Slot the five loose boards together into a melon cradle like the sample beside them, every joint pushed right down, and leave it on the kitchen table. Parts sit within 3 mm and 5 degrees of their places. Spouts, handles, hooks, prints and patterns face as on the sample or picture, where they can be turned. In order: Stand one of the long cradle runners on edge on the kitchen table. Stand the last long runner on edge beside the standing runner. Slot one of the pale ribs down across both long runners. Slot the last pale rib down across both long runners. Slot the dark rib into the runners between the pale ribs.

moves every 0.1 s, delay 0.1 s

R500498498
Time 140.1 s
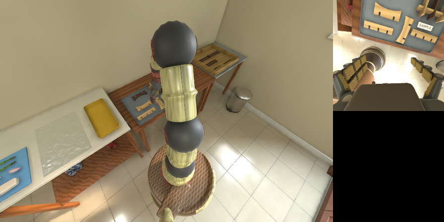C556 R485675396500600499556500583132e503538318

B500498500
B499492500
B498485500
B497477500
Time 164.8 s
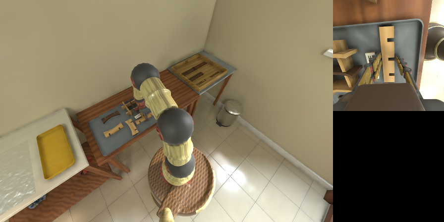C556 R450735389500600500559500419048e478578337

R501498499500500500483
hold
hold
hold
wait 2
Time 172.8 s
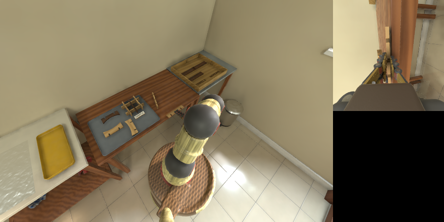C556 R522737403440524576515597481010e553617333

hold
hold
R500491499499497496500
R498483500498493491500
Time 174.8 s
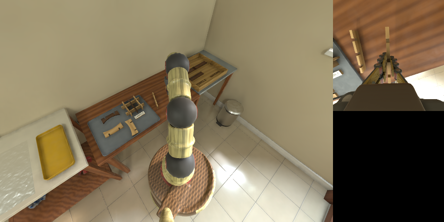C556 R504716447497600501596503529009e509584361

R501522498
R501516498
R500509498
R500505498
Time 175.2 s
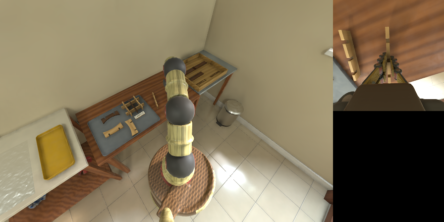C556 R503726449500600500595500531009e508591365

hold
R500499498
hold
hold
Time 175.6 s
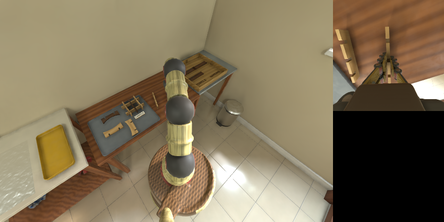C556 R503727449500600500595500531009e508592366

hold
R500500499
R500502499
R501503499501500499500
R501502499501500499516
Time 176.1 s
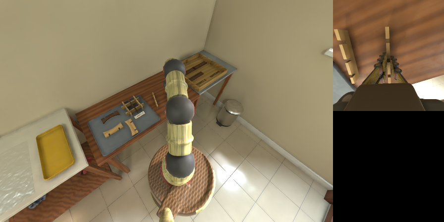C556 R503729449500600500595500531009e508592366

hold
R500499499
hold
hold
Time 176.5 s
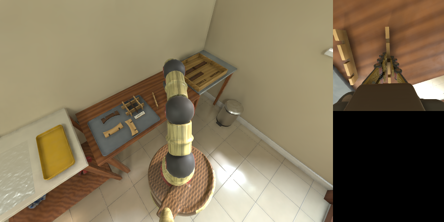C556 R503730449501600501595499531012e507593366

hold
hold
hold
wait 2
R500491498
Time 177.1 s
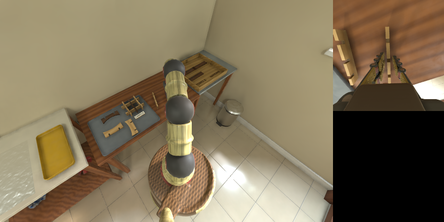C556 R503730449501600501595499531026e507593366

R500482498
R499471497500498500500
R496464494500495500530
R491465489500490500500
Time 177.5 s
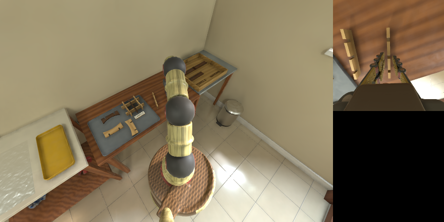C556 R503721448501600501594499533026e507589364

R485472482499483500500
R479483476499475500500
R474492472499470500500
R472497469499468500500
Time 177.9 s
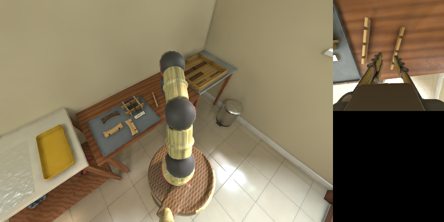C556 R495711441500600501580499560041e504578357

R472498469500467500500
R472498469500467500500
R472499469499467500500
R472499469499467500500
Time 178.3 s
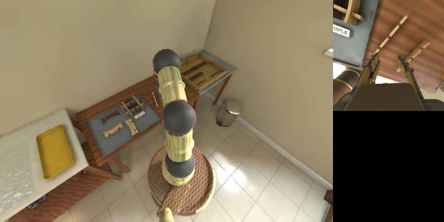C556 R483711428500600501542499591056e499572350

R472498470499467500500
R472498469500467500500
R473498470500467500500
R473498469499467500500
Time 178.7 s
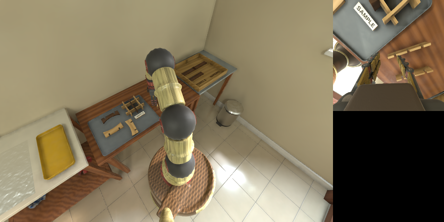C556 R471711415500600501492499600056e493568343

R473498471499467500500
R473499471500467500500
R473498471500467501500
R474499470499467501500
